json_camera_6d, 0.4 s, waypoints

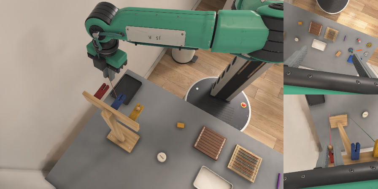R -109 -64 631, -9 53 85, 85 48 -21, 12. L 537 -5 404, 1 39 92, 93 35 -15, 110. Camera 1836, -1 -39 -92
{"right": {"position": [-0.109, -0.064, 0.631], "rotation": [0.519, -0.701, 0.489, 0.850, 0.481, -0.212], "gripper": 0.012}, "left": {"position": [0.537, -0.005, 0.404], "rotation": [0.378, -0.853, 0.359, 0.926, 0.346, -0.154], "gripper": 0.110}}

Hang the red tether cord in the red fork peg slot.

{"right": {"position": [-0.124, -0.042, 0.631], "rotation": [0.526, -0.698, 0.486, 0.846, 0.488, -0.215], "gripper": 0.000}, "left": {"position": [0.536, -0.004, 0.404], "rotation": [0.378, -0.853, 0.359, 0.926, 0.346, -0.153], "gripper": 0.110}}
